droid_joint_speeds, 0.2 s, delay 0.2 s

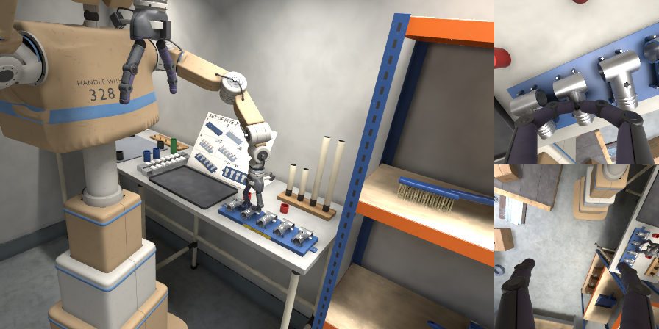R joints 149 12 -121 86 -84 58 61, 364 -188 541, 0 0 -100, 0 100 0, 126, tips 0 -74 146, 0 74 147. L joints 76 18 -127 55 -48 10 -79, 444 292 46, -1 0 -100, 82 -57 -1, 5, tips 0 12 130, 0 -10 130. Torso joints 698. Base. Camera 773 -701 670, -32 86 -39, 92 39 10

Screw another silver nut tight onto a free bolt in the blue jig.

[0.01, -0.01, -0.01, -0.01, -0.01, 0.01, -0.01, 0.00, 0.000, 0.000, 0.000, 0.000, 0.000, 0.000, -0.03, 0.03, 0.11, 0.00, -0.07, -0.07, -1.99, 1.00, 0.000, 0.000, 0.000, 0.000, 0.000, 0.000, -0.003, 0.000, 0.000, 0.00]
